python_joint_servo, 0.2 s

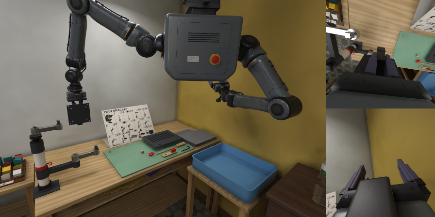R joints -44 20 -10 138 19 19 3, 376 -237 1286, 92 8 39, 6 -100 6, 94. L joints 8 126 -80 113 -16 13 -53, 104 649 1109, 0 0 -100, 58 -82 0, 24. Torso joints 716. Base. Camera -833 189 1394, 96 -3 -26, -3 -100 2
right.servo_j([-0.760, 0.347, -0.177, 2.408, 0.328, 0.340, 0.052])
right.gripper.move(0.094)
left.servo_j([0.137, 2.196, -1.405, 1.971, -0.277, 0.233, -0.921])
left.gripper.move(0.024)
torso.move(0.716)
base.move(0.000, 0.000, 0.000)

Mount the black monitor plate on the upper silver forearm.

right.servo_j([-0.759, 0.346, -0.178, 2.408, 0.328, 0.341, 0.052])
left.servo_j([0.141, 2.231, -1.466, 1.863, -0.239, 0.365, -0.976])
left.gripper.move(0.000)
